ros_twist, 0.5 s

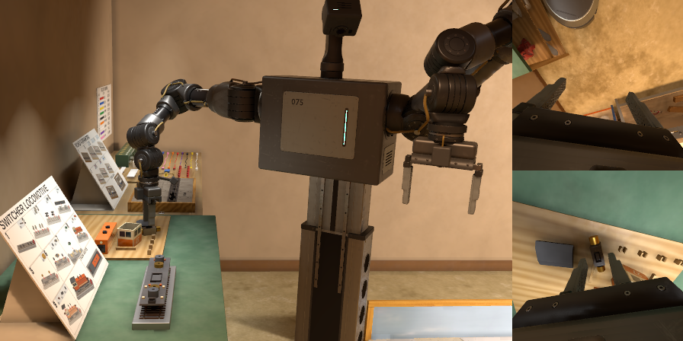R 118 -582 60, -1 0 -100, 52 85 0, 38. L 439 367 349, 0 0 -100, 0 100 0, 110. Base. Camera 1477 489 605, -88 -44 -21, -45 89 4

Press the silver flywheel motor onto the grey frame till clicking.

right_twist: {linear: {x: 0.002, y: -0.001, z: -0.056}, angular: {x: 0.00, y: 0.00, z: -0.02}}
right_gripper: {position: 0.038}
left_twist: {linear: {x: 0.000, y: 0.000, z: 0.000}, angular: {x: 0.00, y: 0.00, z: 0.00}}
left_gripper: {position: 0.110}
cmd_vel: {linear: {x: 0.000, y: 0.000}, angular: {z: 0.000}}
